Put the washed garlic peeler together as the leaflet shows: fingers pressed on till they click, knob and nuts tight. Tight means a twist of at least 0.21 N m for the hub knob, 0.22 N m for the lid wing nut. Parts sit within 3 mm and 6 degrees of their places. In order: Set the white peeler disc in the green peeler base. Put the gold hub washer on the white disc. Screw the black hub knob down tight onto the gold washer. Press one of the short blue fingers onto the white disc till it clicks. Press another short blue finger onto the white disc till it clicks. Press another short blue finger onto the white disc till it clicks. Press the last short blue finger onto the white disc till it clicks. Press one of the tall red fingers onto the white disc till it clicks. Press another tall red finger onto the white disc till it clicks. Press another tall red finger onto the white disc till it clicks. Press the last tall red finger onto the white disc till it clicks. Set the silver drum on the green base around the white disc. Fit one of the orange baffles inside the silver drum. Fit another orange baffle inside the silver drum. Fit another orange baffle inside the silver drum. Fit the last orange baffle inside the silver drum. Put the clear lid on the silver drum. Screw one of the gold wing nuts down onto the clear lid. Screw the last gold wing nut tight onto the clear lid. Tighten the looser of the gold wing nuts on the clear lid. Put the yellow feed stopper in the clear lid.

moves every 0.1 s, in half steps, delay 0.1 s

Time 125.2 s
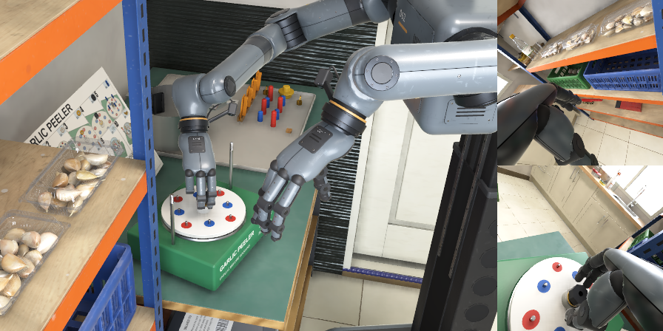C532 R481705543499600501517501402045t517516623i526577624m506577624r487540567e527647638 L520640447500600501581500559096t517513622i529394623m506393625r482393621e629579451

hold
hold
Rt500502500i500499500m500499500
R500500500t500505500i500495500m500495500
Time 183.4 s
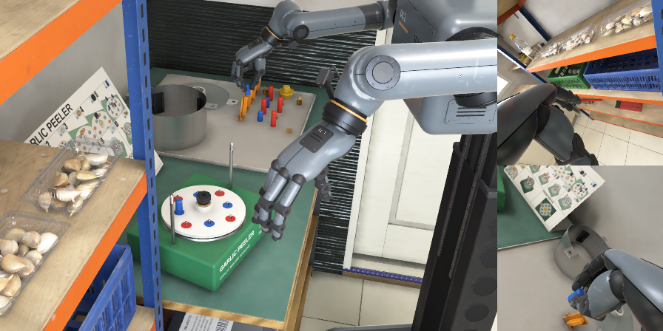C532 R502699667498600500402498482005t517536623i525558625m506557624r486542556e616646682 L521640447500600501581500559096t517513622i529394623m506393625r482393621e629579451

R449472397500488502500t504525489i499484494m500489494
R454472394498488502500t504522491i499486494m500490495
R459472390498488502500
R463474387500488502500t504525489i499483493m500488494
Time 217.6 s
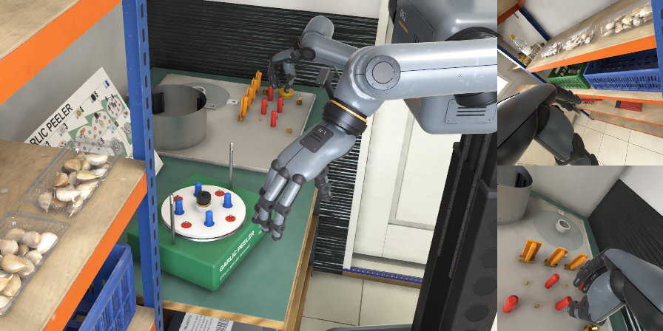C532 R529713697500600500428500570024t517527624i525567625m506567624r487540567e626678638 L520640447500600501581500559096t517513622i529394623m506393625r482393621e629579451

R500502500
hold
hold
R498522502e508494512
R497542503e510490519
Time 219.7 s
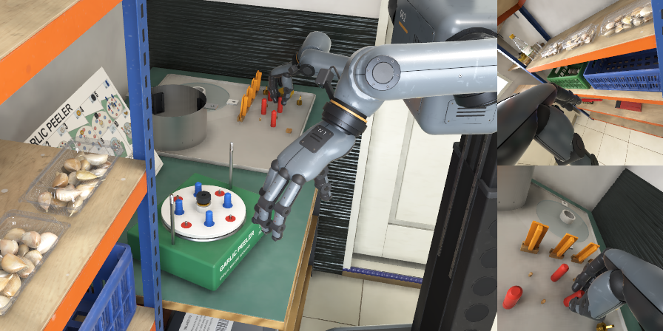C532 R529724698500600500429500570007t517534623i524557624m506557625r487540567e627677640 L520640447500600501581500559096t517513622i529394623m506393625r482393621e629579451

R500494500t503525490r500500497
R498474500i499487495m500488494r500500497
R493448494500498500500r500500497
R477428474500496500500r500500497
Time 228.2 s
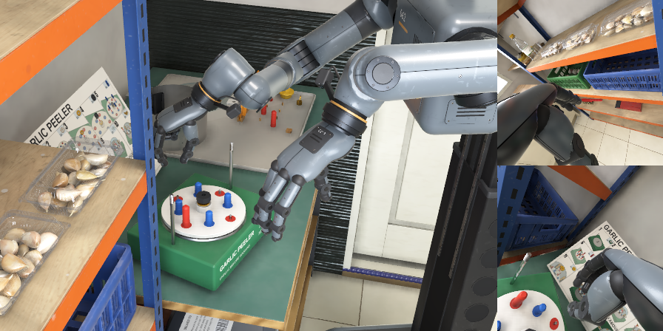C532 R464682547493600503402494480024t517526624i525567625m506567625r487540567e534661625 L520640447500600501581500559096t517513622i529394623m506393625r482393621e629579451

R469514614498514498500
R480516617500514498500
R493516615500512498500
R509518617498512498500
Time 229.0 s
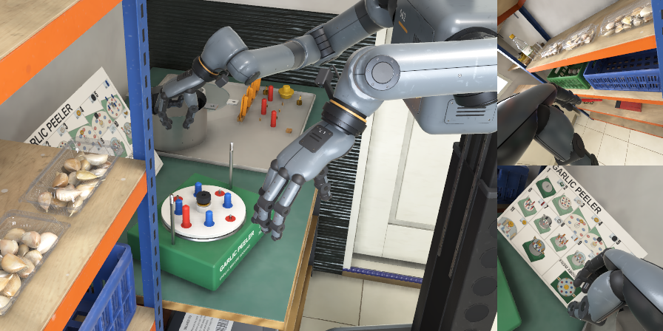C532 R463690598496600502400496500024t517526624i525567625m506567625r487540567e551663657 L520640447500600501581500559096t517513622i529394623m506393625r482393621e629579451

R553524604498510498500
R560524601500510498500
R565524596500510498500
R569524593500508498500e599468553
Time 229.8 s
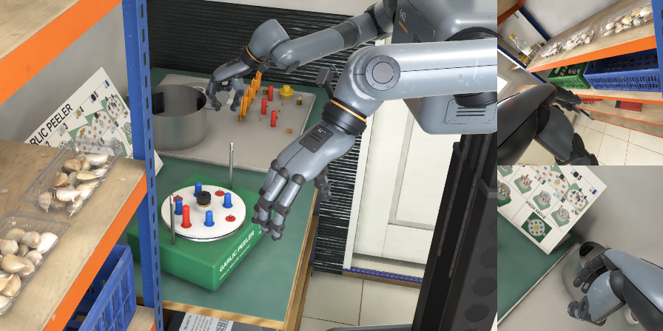C532 R494701644499600501401498515024t517526624i525567625m506567625r487540567e599652682 L520640447500600501581500559096t517513622i529394623m506393625r482393621e629579451

R579526585500508500500
R581526586500508498500
R581524586500508498500
R580524583500508498500
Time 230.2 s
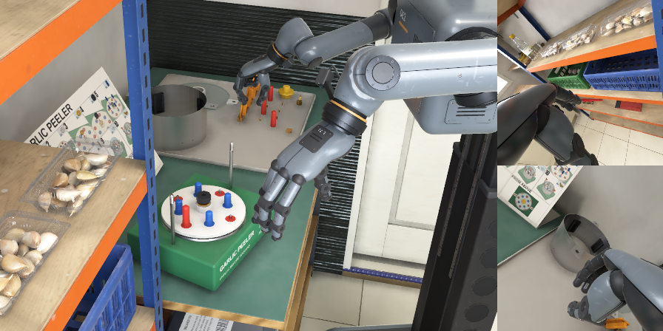C532 R511706662499600500402499521024t517526624i525567625m506567625r487540567e622643680 L520640447500600501581500559096t517513622i529394623m506393625r482393621e629579451

R573526578500508498500
R549530554
R526532528500502500500
R510522512
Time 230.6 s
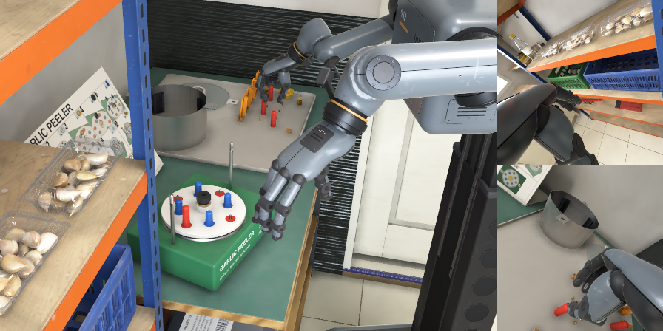C532 R523712675499600500403499524024t517526624i525567625m506567625r487540567e633639676 L521640447500600501581500559096t517513622i529394623m506393625r482393621e629579451

R502510502
hold
hold
hold
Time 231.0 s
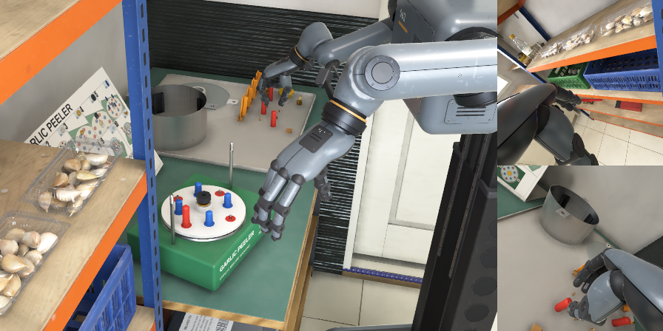C532 R523714675499600500403499524024t517526624i525567625m506567625r487540567e633639676 L520640447500600501581500559096t517513622i529394623m506393625r482393621e629579451

R502522500500502498500
R502544502e491524494
R498548502e491526494
R498542500e493524492
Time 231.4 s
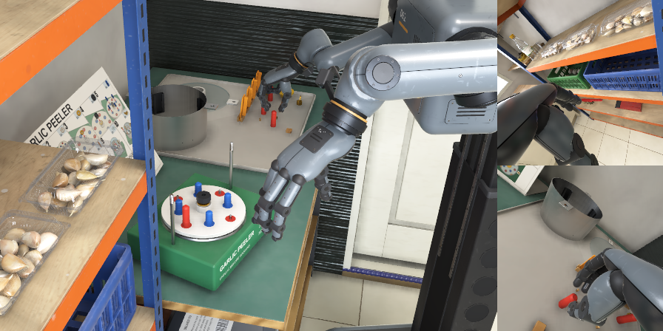C532 R523720675500600500403500525024t517526624i525567625m506567625r487540567e632642675 L520640447500600501581500559096t517513622i529394623m506393625r482393621e629579451

R500524498
R502508498
hold
hold
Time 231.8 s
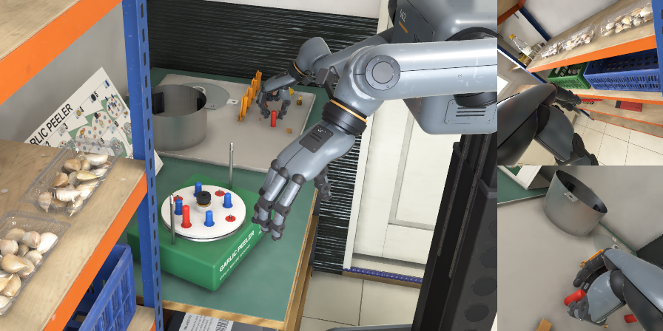C532 R524724675500600500403500525024t517526624i525567625m506567625r487540567e631645674 L520640447500600501581500559096t517513622i529394623m506393625r482393621e629579451

Rt500503500i500497500m500497500
Rt500506500i499495500m500495500
Ri499494500m500495500
Rt500505500i499494500m500495500
Rt500505500i499494500m500495500
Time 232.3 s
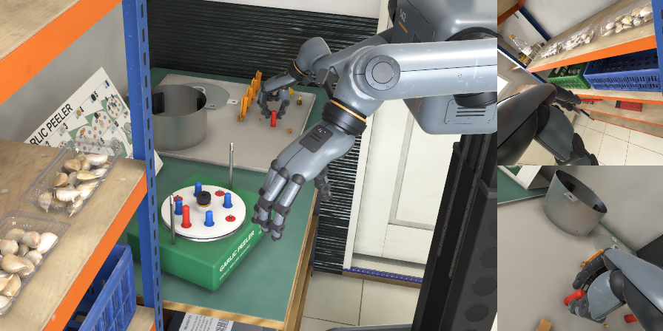C532 R523724675500600500403500525014t517531624i525562625m506562625r487540567e631645674 L520640447500600501581500559096t517513622i529394623m506393625r482393621e629579451

Rt500505500i499494500m500495500
Rt500500499i500498500m500497500
Rt502514495i499493497m500495497r500500499
Rt504528488i499487494m500489493r500500497
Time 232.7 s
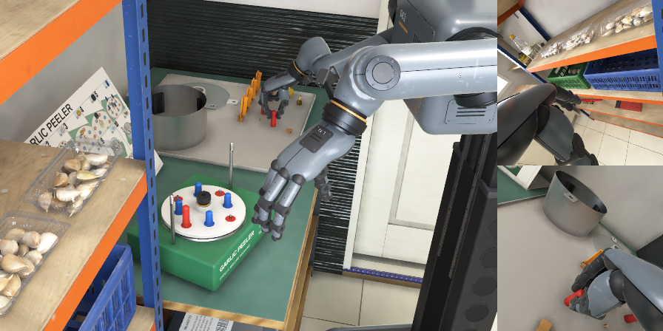C532 R523724675500600500403500525009t516533624i524557626m506558625r487540567e631645674 L520640447500600501581500559096t517513622i529394623m506393625r482393621e629579451

Rt505536483i499483492m500485491
R498494500i499483492r500500497
R496472499t505533484m500484492r500500497
R491450494r500500497
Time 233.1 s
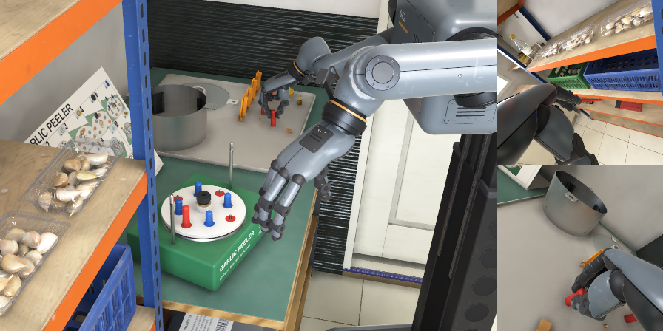C532 R523724675500600500403500525004t516536623i524556624m506558624r487540563e631645674 L520640447500600501581500559096t517513622i529394623m506393625r482393621e629579451

R465438474500496500500r500500497
R437432453500492500500
R420432443500492500500r500501497
R417436441500490500500
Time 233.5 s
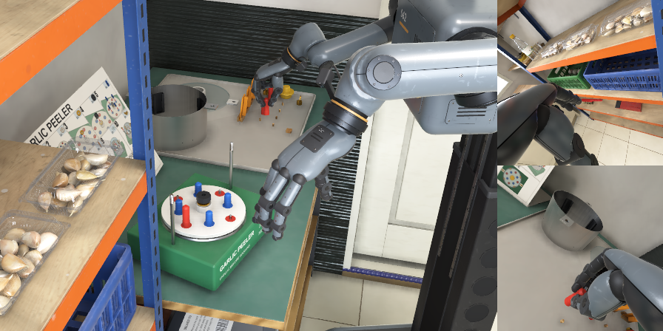C532 R516711670500600500403500522004t516537623i524556624m506558624r487540560e626642679 L521640447500600501581500559096t517513622i529394623m506393625r482393621e629579451

R415438438500490500500e407498533
R417438439502490502500r500501499e400494527
R416444434502490502500e398502516
R416454428500488502500e394506507
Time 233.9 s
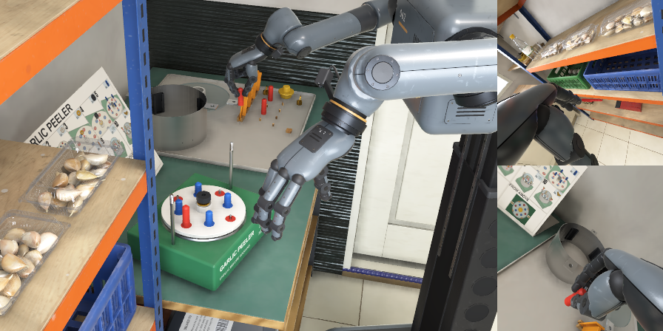C532 R497697656499600501401499515004t516537623i524556624m506558624r487542557e606642686 L520640447500600500581500559096t517513622i529394623m506393625r482393621e629579451

R414464424500488502500e390512496
R413474419500488502500e389522482
R414480415500486502500e392530468
R417484412500486502500
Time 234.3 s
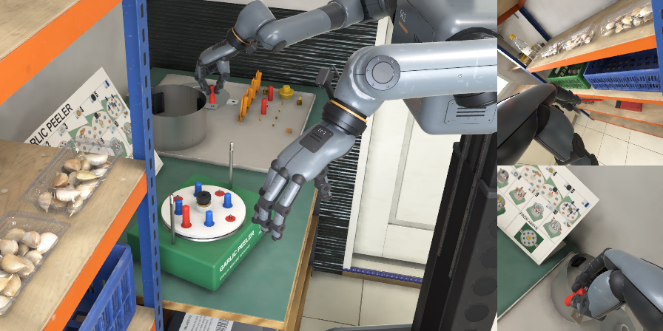C532 R476689637498600501400498505004t516537623i524556624m506558624r487542557e575647682 L520640447500600500581500559096t517513622i529394623m506393625r482393621e629579451

R425488405499486504500
R432490399499484504500
R444492393499482504500
R455494388497482503500
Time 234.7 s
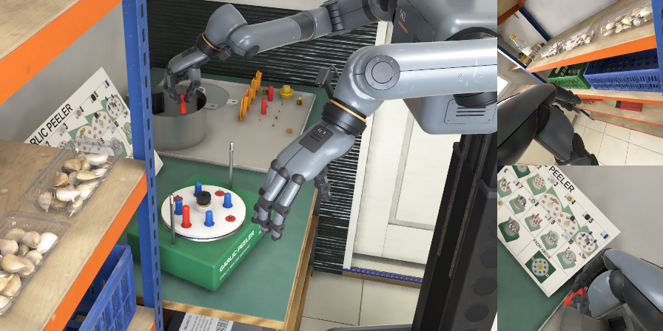C532 R460686616497600501400497494004t516537623i524556624m506558624r487542557e555652670 L520640447500600500581500559096t517513622i529394623m506393625r482393621e629579451

R473496383497482503500
R488500379499482504500
R503504378499482504500
R517504379500482502500e465512445
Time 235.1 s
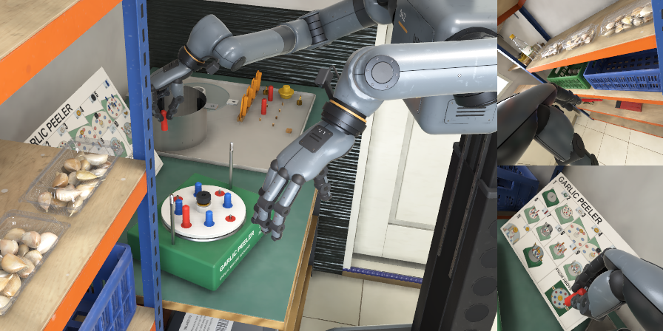C532 R454686590496600500402496481004t516537623i524556624m506558624r487542557e543656656 L520640447500600500581500559096t517513622i529394623m506393625r482393621e629579451

R528506383500482502500e472510449
R536506385497482503500e479514448
R541508390497482503500
R541510398500484502500
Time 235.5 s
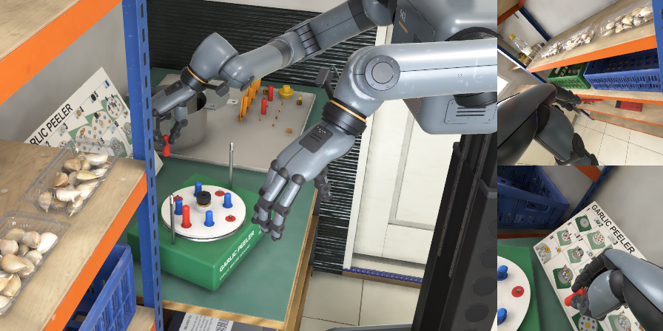C532 R460687567494600499405494469004t516537623i524556624m506558624r487542557e539658647 L520640447500600500581500559096t517513622i529394623m506393625r482393621e629579451

R530518429500490502500
R516526463498494500500
R507520487
R502510498
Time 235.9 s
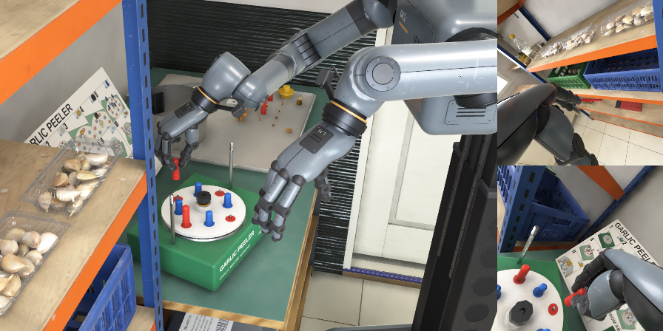C532 R466691551493600499408493461004t516537623i524556624m506558624r487542557e537661639 L520640447500600501581500559096t517513622i529394623m506393625r482393621e629579451

hold
hold
hold
R502518498502500502500
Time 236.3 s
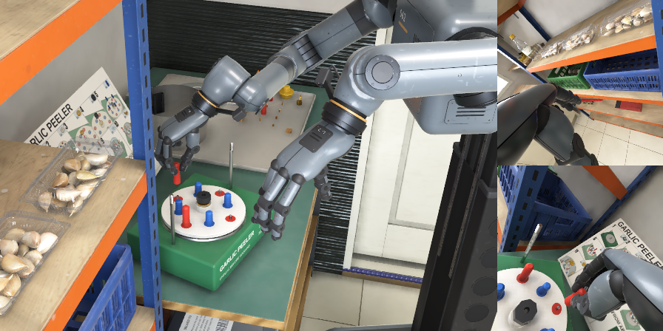C532 R466692551494600498408493461004t516537623i524556624m506558624r487542557e538662639 L520640447500600501581500559096t517513622i529394623m506393625r482393621e629579451

R504534499503500503500
R502536498
R500532500502500502500
R502528500
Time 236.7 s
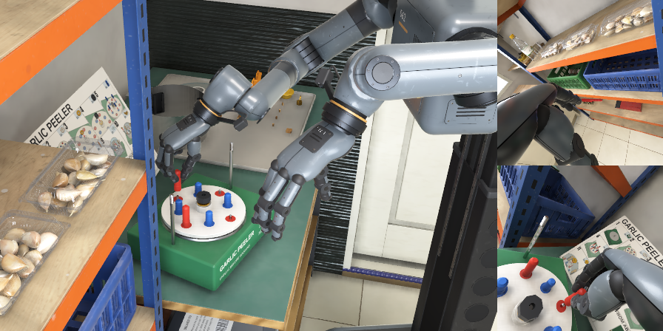C532 R467698551492600500408493461004t516537623i524556624m506558624r487542557e539663638 L520640447500600501581500559096t517513622i529394623m506393625r482393621e629579451

R502520500
R500518500t506532484m500483490r500501499
R500520500
R500520500
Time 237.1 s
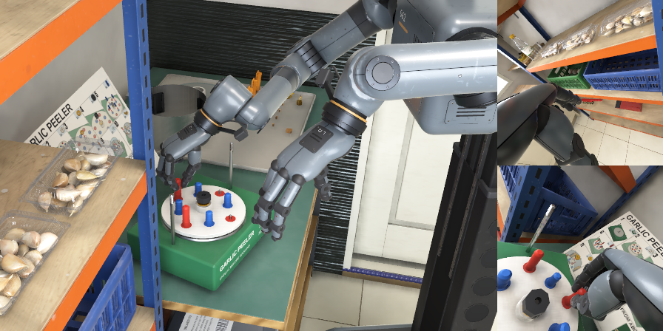C532 R467703551492600500408492461004t516537623i524556624m506558624r486543557e540665638 L520640447500600501581500559096t517513622i529394623m506393625r482393621e629579451

R502526500
R500526502
R500524502
R500516502t505532484m500484492
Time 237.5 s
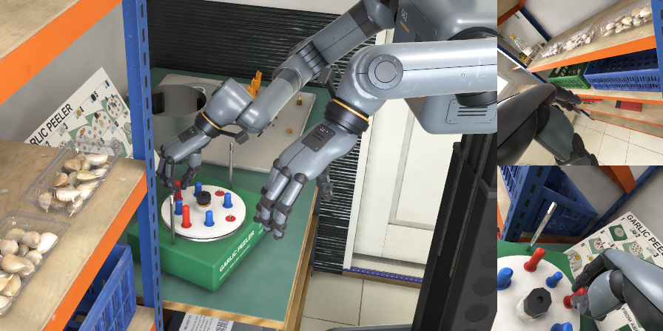C532 R467704551490600500409491460004t516537623i524556624m506558624r486543556e541665637 L521639447499600500581500559096t517513622i529394623m506393625r482393621e629579451

R500508502e497496503
R500498500e495492505
R500492500
R500490500
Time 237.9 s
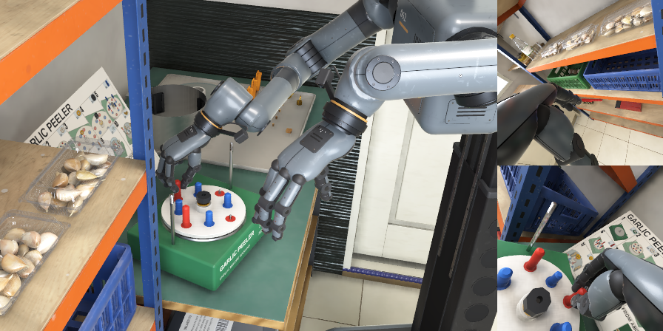C532 R467704551492600500408492461004t516537623i524556624m506559624r486543556e540664638 L520640447500600501581500559096t517513622i529394623m506393625r482393621e629579451

hold
hold
Rt503517494i499491497m500491496
Rt500501500i500500501m500499500
Rt500499500i500501500m500501500
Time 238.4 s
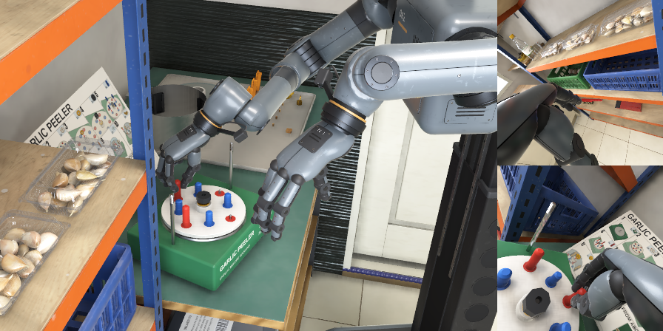C532 R467703551492600500408493461005t516536623i524557625m506559625r486543556e540664638 L520640447500600501581500559096t517513622i529394623m506393625r482393621e629579451

Rt500499499i500501499m500502499
R502496500t500499499i500502499m500502499
Ri500503500m500502500
Rt500493500i501508500m500507500r500498504
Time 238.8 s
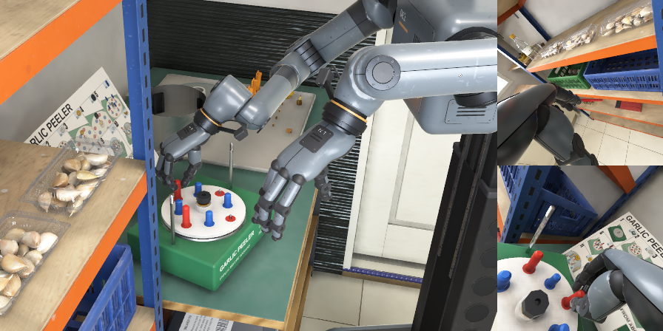C532 R467702551491600500408492461010t516534623i525559624m506562624r486543556e540664638 L520640447500600501581500559096t517513622i529394623m506393625r482393621e629579451

Rt501493501r500497506
Rm500503500r500498507
Rr500499506
Rr500500504
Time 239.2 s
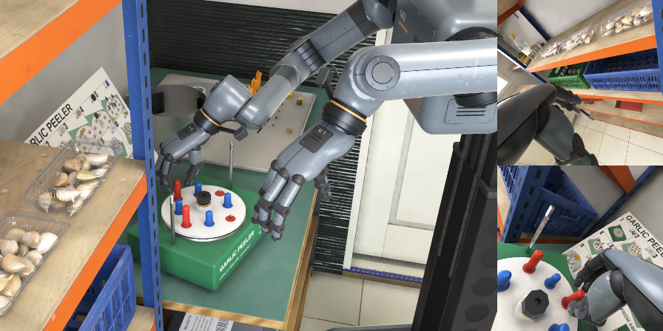C532 R467702551492600500408492461024t517527623i525566624m506567624r487540564e540664638 L520640447500600501581500559096t517513622i529394623m506393625r482393621e629579451

hold
R500486500r500500501
R502460500r500500501
R498450526500508498500
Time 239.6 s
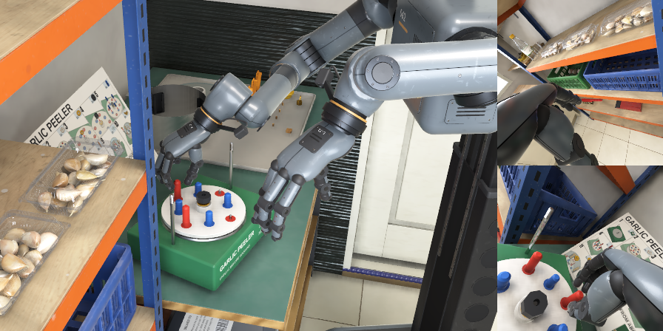C532 R467700551492600500408492460024t517526624i525567624m506567624r487540566e540664638 L520640447500600501581500559096t517513622i529394623m506393625r482393621e629579451

R495462571500522498500
R496478603500532498500
R497488616500538498500e532500558
R498494618498538498500e536498557
